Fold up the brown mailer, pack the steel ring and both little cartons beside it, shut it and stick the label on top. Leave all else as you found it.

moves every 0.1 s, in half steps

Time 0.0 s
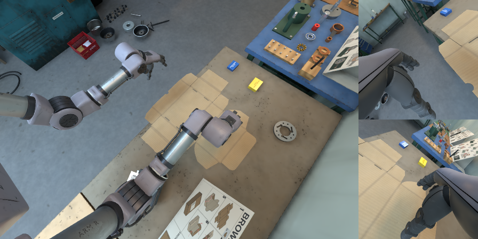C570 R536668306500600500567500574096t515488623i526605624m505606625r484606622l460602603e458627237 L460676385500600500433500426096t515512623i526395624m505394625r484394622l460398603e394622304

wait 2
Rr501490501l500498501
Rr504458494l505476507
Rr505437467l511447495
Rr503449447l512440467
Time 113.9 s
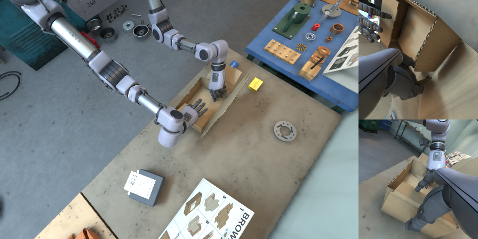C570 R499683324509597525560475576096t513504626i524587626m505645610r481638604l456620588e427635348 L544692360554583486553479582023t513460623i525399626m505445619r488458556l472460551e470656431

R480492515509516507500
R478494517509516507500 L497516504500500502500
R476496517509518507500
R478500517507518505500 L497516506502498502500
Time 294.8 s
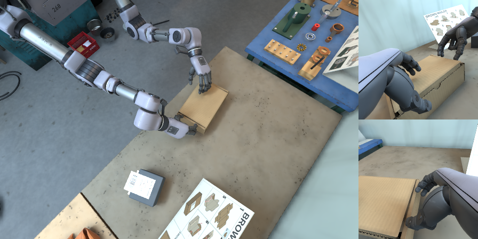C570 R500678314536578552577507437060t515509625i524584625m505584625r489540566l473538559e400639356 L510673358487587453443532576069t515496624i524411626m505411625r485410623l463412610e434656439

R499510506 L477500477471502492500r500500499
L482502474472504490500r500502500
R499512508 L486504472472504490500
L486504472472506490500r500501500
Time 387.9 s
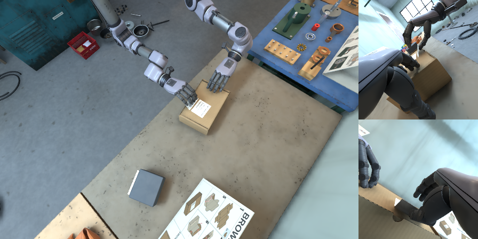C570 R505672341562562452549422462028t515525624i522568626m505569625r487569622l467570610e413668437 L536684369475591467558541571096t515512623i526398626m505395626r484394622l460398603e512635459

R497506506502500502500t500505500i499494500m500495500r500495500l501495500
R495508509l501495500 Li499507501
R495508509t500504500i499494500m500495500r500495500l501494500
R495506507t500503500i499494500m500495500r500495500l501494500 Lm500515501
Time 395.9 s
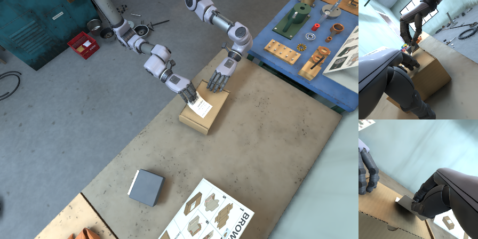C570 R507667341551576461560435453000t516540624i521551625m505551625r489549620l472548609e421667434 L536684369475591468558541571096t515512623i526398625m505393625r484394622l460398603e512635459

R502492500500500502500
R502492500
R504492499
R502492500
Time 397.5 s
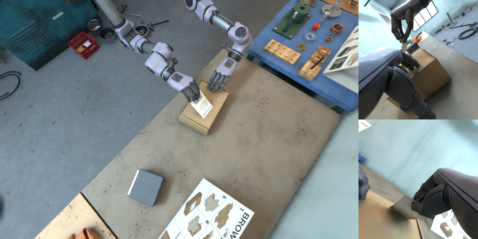C570 R510660338553574459559433455000t516540624i521551625m505551625r489549620l472548609e424665430 L536684369475591468558541571096t515512623i526398625m505393625r484394622l460398603e512635459

hold
hold
hold
hold
hold
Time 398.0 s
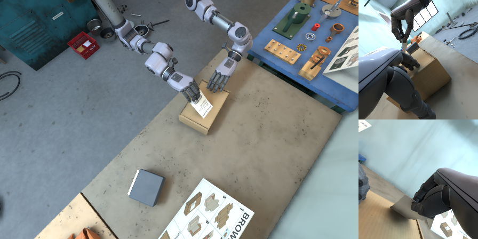C570 R510660338553574459559433455000t516540624i521551625m505551625r489549620l472548609e424666430 L536684369475591468558541571096t515512623i526398625m505393625r484394622l460398603e512635459

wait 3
Lm500505502
Rt502515494i499490496m500494497
hold
hold
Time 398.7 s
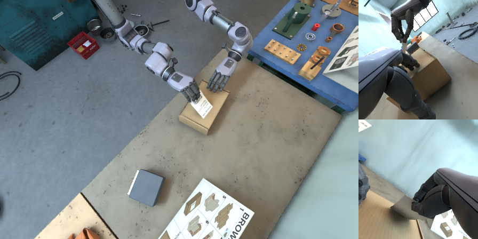C570 R510660338553574459559433455000t516540624i521551625m505550625r489549620l472548609e424666430 L536684369475591468558541571096t515512623i526398625m505393626r484394622l460398603e512635459

hold
hold
hold
R502488500 Lm500506501
R506478497
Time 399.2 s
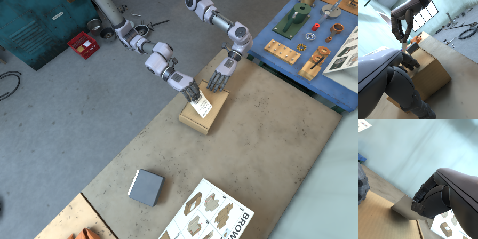C570 R510659338553574459559433455000t516540624i521550625m505550625r489549620l472548609e425665430 L536684369475591468558541571096t515512623i526398625m505393626r484394622l460398603e512635459

R511478494500494500500
R517488494500490500500
R523494493500488500500
R523500493502486500500
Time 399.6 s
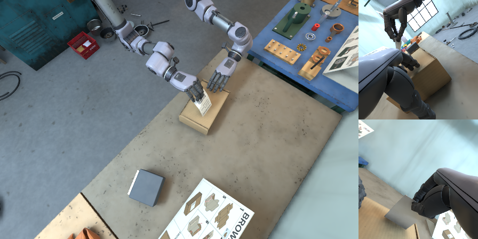C570 R514656337555574463562433459000t516540624i521550625m505550625r489549620l472548609e427664425 L536684369475591468558541571096t515512623i526398625m505394625r484394622l460398603e512635459

R516500496
R504500499500496500500
R499502504
hold
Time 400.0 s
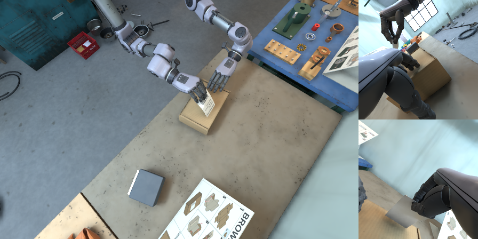C570 R516655336557574465563433461000t516540624i521550625m505550625r489549620l472548609e427663422 L536684369475591468558541571096t515512623i526398625m505393625r484394622l460398603e512635459

hold
hold
hold
hold
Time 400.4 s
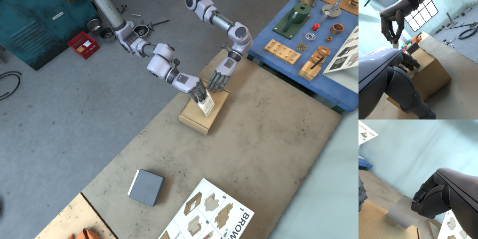C570 R516656336557574465563433461000t516540624i521550625m505550625r489549620l472548609e427663422 L536684369475591468558541571096t515512623i526398625m505394625r484394622l460398603e512635459

hold
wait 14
R507502495497496496500
R515506490495494491500
R505516495492496487500 Lm500506501
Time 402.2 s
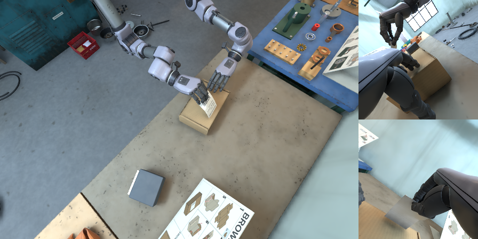C570 R519656334562571465561429465000t516540624i521550625m505550625r489549620l472548609e427663420 L536684369475591468558541571096t515512623i526398625m505394625r484394622l460398603e512635459

R489526508492498485500
R478528515494500489500
R474528518497500492500
R478526517500500498500
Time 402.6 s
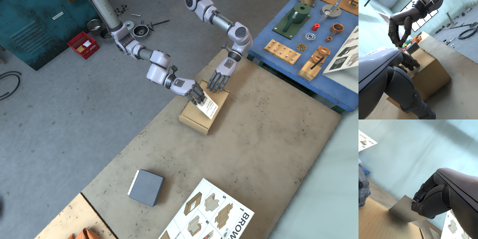C570 R514661336566565462556424468000t516540624i521550625m505550625r489549620l472548609e420666423 L536684369475591468558541571096t515512623i526398625m505394625r484394622l460398603e512635459

R480528515503500504500
R482530513505500507500
R483530512505500509500
R485530512506500511500
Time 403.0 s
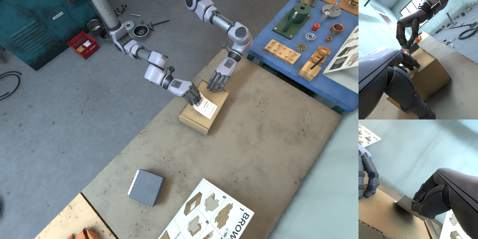C570 R511668339563569464560428466000t516540624i521550625m505550625r489549620l472548609e416667425 L536684369475591468558541571096t515512623i526398625m505394625r484394622l460398603e512635459

R487532510508500511500
R489532508508500513500
R491530507508500513500
R495520507
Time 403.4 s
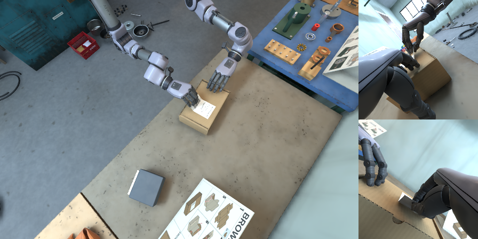C570 R509674340557576468566435462000t516540624i521550625m505550625r489549621l472548609e416667426 L536684369475591468558541571096t515512623i526398625m505394625r484394622l460398603e512635459

hold
R498504502
hold
hold
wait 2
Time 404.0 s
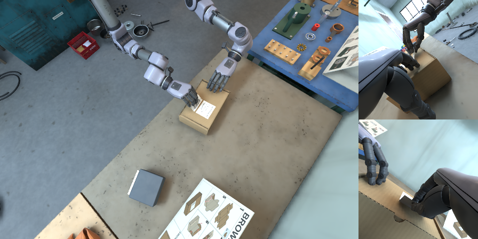C570 R509674340556576468566435462000t516540624i521550625m505550625r489550621l472548609e416667426 L536684369475591468558541571096t515512623i526398625m505394625r484394622l460398603e512635459

Lm500506502
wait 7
Lm500506501
hold
hold
hold
hold
Rt501515495m500496498r500498499
hold
hold
Rt501510497i500494498m500497499r500499500
Rt500502499i500498499m500499499r500499500
Rt500499500i500501500m500501500r500501500
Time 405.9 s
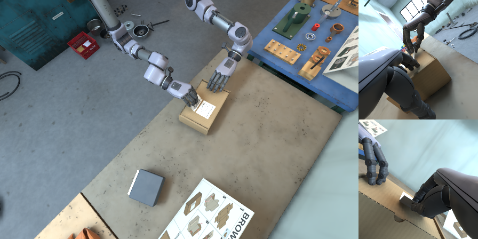C570 R509674340556576468566435462000t515539625i521550625m505550625r489549621l472548609e416667426 L536684369475591468558541571096t515512623i526398625m505394625r484394622l460398603e512635459

Rl500501500
Rt500499500i500501500m500502500r500502500l500502500
Ri500501500r500502500
Rt500496500i500504500m500504500r500504500l499504500
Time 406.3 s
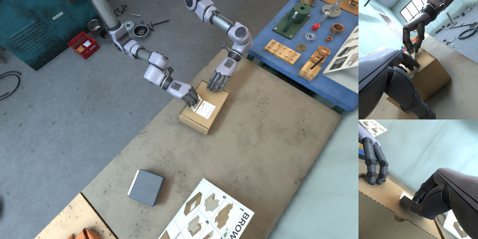C570 R508674340556576468566435462000t516538624i521552625m505552625r489551621l471550609e416667426 L536684369475591468558541571096t515512623i526398625m505394625r484394622l460398603e512635459

Rt500491500i501509500m500509500r499509501l498509500
Rt500486499i501512500m500512500r499512501l497513501
Rt499483499i501513500m500513500r499512501l497515501
Rt499482498i501512500m500512500r499513500
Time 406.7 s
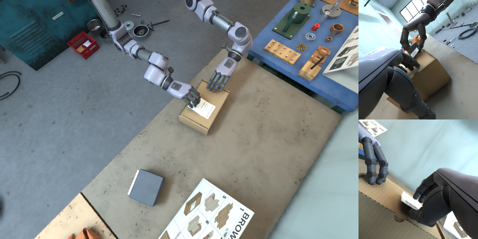C570 R509674340556576468566435462027t516524623i522566625m505566625r488565622l468565610e416667426 L536684369475591468558541571096t515512623i526398625m505393625r484394622l460398603e512635459

Rt499481498i501512500m500511500r499511500l498512500
Rt499479498i501511500m500511500r499512500l498511500
Rt498480499i501508500m500508500r499509500l498511500
Rt498482500 Lm500507501
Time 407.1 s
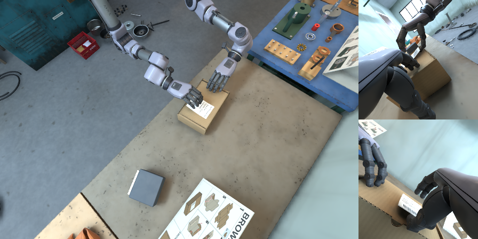C570 R509673340557576468566435462051t516513621i523578625m505578625r486578621l465578610e416667426 L536684369475591468558541571096t515512623i526398625m505393625r484394622l460398603e512635459

hold
R497510504503500506500t498486501
R501508504511502519500
R506506503516504528500t497487500 Lm500508501
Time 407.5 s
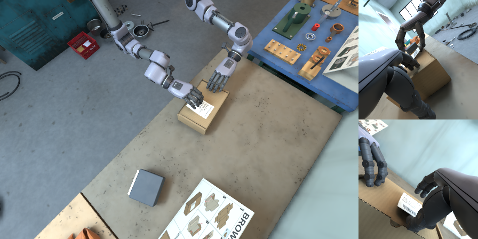C570 R509673340550582471570442458053t515511623i523579625m505579625r486580621l465580610e419666426 L536684369475591468558541571096t515512623i526398625m505393625r484394622l460398603e512635459

R508508501518504532500
R506508499518502532500t498491499
R506506497518500532500t499494500
R508506497518500532500t500499500
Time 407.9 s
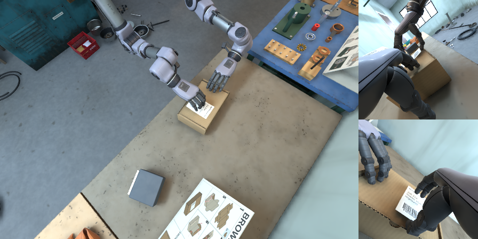C570 R510674339529594482581466452060t514504623i523579625m505579625r486580621l465580610e429662420 L536684369475591468558541571096t515512623i526398625m505393625r484394622l460398603e512635459

R508504497518500530500t500501500
R510502497518500530500t501505501
R510504497518500530500t501507501
R508504499518500530500t501508501
